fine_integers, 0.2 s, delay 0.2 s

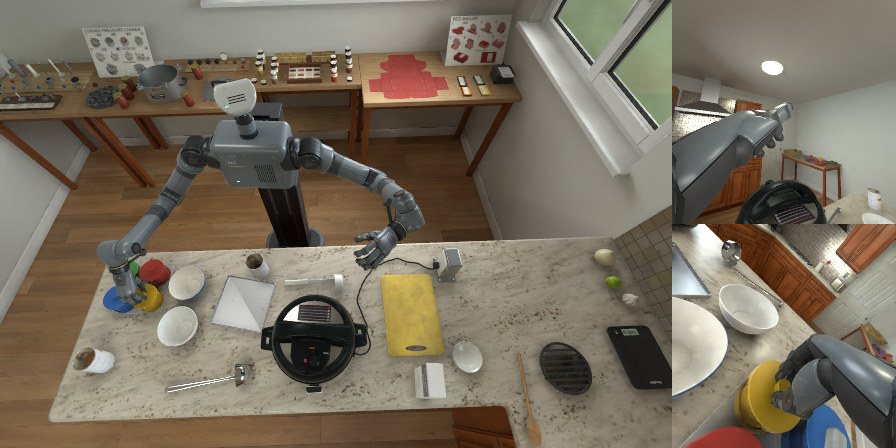R 554 -439 92, 2 0 -100, 97 24 2, 16, tips 17 29 123, 25 59 125, 6 63 125, -13 56 121. L 506 400 441, 31 -86 -41, -75 5 -66, 0, tips 67 -95 80, 27 -81 105, 6 -85 111, -16 -79 106. Base. Camera 899 373 1272, -51 -4 -86, -4 100 -1
55388,-43898,9212,19296,24642,159,1571,1669,2909,12331,2460,5925,12467,560,6334,12492,-1333,5562,12122,50596,39990,44108,12973,-21026,15610,0,6719,-9494,7970,2722,-8086,10508,560,-8482,11103,-1578,-7899,10574,0,0,0

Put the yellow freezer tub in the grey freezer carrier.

55352,-43890,8732,19288,24633,151,74,1874,4679,11823,2364,4957,12138,560,5623,12186,-1288,5560,12123,50569,40020,44113,12971,-21025,15614,0,6720,-9498,7966,2719,-8053,10434,560,-8469,11035,-1572,-7839,10591,0,0,3
